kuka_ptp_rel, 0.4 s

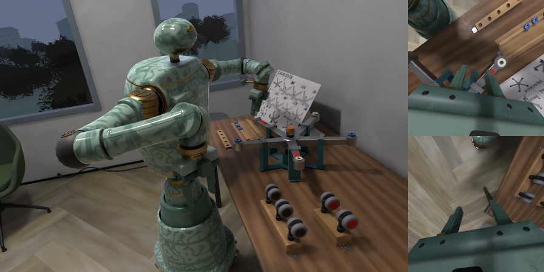R joints 86 89 -68 118 -127 122 -168, 371 -442 299, 0 0 -100, 42 91 0, 63. L joints 69 75 -61 135 146 -133 98, 296 317 243, -26 4 -96, 19 98 -1, 42. Torso joints 301. Base. Camera 684 -954 737, -44 80 -41, 90 42 -13

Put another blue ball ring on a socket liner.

L: PTP_REL {A1 -10.94, A2 20.73, A3 -0.19, A4 -0.03, A5 -19.41, A6 21.65, A7 -38.86}
